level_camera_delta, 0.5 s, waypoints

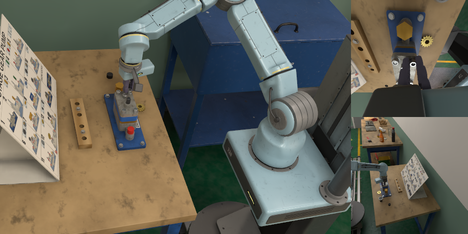R 17 970 1095, 0 100 1, 85 -1 52, 12. Camera 1071, 12 69 71, 98 -17 0

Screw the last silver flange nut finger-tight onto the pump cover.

R501500503500542500488
